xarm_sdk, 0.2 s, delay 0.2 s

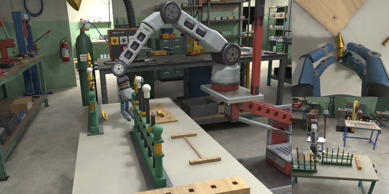R 851 143 63, -22 21 -95, -67 68 31, 29, tips 18 -22 147, 18 23 146, -18 23 146, -18 -22 146. Base. Camera 1035 1384 505, -19 -95 -26, -98 21 -5
arm.set_servo_cartesian([851.4, 143.5, 62.6, 162.1, -0.6, -135.3])
arm.set_gripper_position(194)
arm.move_thumb(18.4, -22.2, 146.5)
arm.move_index(18.4, 22.5, 146.4)
arm.move_middle(-18.4, 22.6, 146.3)
arm.move_ring(-18.4, -22.0, 146.4)
base.move(0.0, 0.0, 0.0)

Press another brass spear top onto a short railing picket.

arm.set_servo_cartesian([847.9, 147.8, 48.5, 163.8, 0.1, -135.3])
arm.set_gripper_position(195)
arm.move_index(18.4, 22.8, 146.5)
arm.move_middle(-18.4, 22.9, 146.3)
arm.move_ring(-18.4, -22.3, 146.5)
base.move(0.0, 0.1, 0.0)
